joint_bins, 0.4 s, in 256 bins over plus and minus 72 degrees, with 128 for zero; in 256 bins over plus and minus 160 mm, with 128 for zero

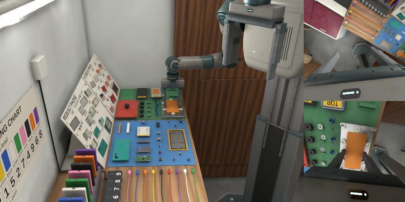R joints -42 20 42 121 -140 94 -74, 134 -552 33, 0 0 -100, -79 61 0, 71. L joints 116 37 -88 112 -64 98 -103, 500 153 562, 0 0 -100, 0 -100 0, 128. Torso joints 939. Base. Camera 1152 577 843, -54 -70 -46, -79 62 -2

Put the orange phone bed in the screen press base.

128 128 127 127 127 127 128 122 128 128 128 128 128 128 128 255 128 128 128 128
